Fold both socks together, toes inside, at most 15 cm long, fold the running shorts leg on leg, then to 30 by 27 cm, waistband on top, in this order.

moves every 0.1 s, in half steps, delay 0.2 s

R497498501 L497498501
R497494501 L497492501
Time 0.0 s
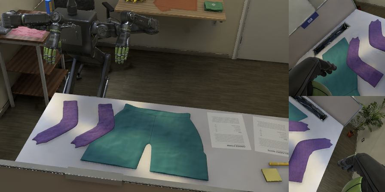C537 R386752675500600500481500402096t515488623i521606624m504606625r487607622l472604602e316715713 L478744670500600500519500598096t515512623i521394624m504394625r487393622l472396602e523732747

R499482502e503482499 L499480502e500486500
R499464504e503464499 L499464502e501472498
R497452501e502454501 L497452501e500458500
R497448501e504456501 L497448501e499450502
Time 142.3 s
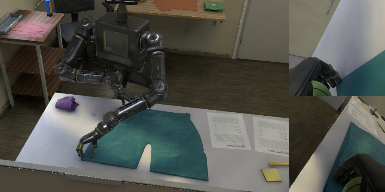C537 R491817649502600499598498482027t515526624i521568625m504568625r487569622l472571610e395775673 L443818549494590458600507500026t515474624i521432625m504433625r487432621l472430609e531755606

hold
L501500503
hold
Ri499500500
Rt500500499 L499498504
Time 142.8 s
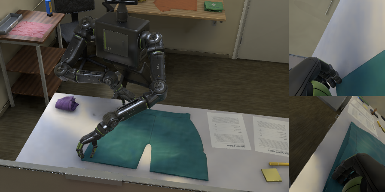C537 R491817649502600499598498482027t515526625i521568625m504568625r487569622l472571610e395774673 L443819549493590458600507500026t515474624i521432625m504433625r487432621l472430609e531756607

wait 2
L499500502
Lt500501500
L499502502
hold
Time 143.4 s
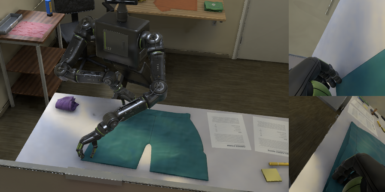C537 R491817649502600499598498482027t515526624i521568625m504568625r487569622l472571610e395774673 L443819549493590457600507500026t515474624i521432625m504433625r487432621l472430609e531756607

Ri501501500
hold
Rt501500500
Rm499501500
Rt500504500i500496500m500495500r500494500l500495500 L501502503t501496500i500505500m500504500r500505500l500505500
R501502503
R504502501t500504500i500495500m500495500r500494499l500494500 L506502502t500495500i500506500m500504500r500505500l500505500
R504502501t500504500i500495500m500495500r500494499l500494500 L506502502t500496500i500506500m500504500r500505500l500505500
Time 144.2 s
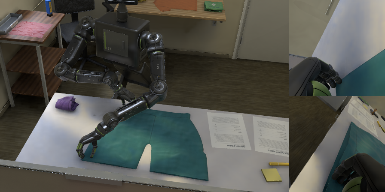C537 R492817649502600499598498482021t515529624i521565625m504564625r487563622l472566610e395775673 L443819549493590457600507500021t515472624i521436626m504436625r487436621l472434609e531756607

R504502501t500504500i500495500m500495500r500494500l500494500 L506502502t500496500i500506500m500504500r500505500l500505500
R504502501t500504500i500495500m500495500l500493499 L506502502t500496500i500506499m500504500r500505500l501505500
R503502503t500505500i500495500m500495500r500495500l501493499 L507502503501500498500t500495500i500507499m500504500r500505500l501505500
R503502503t500505500i500494500m500494500r500494500l501494500 L507502503t500495500m500504501r500505500l500505500
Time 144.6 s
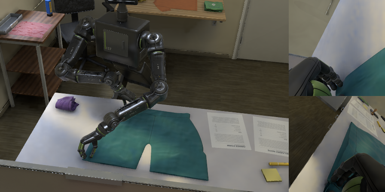C537 R493817649502600499598498482012t515532625i521559626m504559626r487557622l472558609e396775673 L444819549493590457600507500011t514468624i521442626m504441625r487442622l472440609e532756607

R504502501t500506500i500494500m500494500r500495500l500495500 L506502502t501495500i500505500m500504500r500505500l500505500
R504502501t501507500i500494500m500494500r500494500l500495500 L506504502t501494500i500506500m500505500r500505500l500505500
R504504501t501508499i500493499m500494499r500495500l500496500 L506504502t501494500i500506499m500506500r500505500l500505500
R504504501t501504499i500493498m500493499 L507504503t501493500i500508498m500505500r500505500l500505500
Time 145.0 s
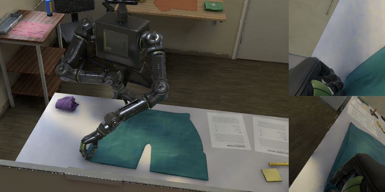C537 R494817649502600499598498482005t514534626i521554626m504554626r487551622l472552609e397775672 L445818549493590457600507500003t514464625i521445627m504446625r487448622l472446609e533756607

R504504501t502516495i499492497m501496498 L508504501t501495499i500504499m500506499
Rt504536485i498483493m501491495 L506506500501500498500t502486496i499510497m500504498
Rt508551471i497475487m501487492 L504506501t504467485i498520492m501509495
Rt509553466i498472484m501485491 Lt507452471i497530485m502514492
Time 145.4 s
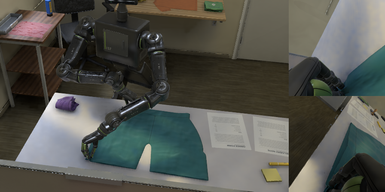C537 R495817648502600499598498482001t514535625i519550626m504552626r487547622l472549609e398775672 L446818549494590458600507500000t514463626i521447627m503448626r487453622l472451609e534756607

Lt509448466i497532483m502516491
Ri497471484m499484491
Rt509552466 Li496533482
Lt509452467
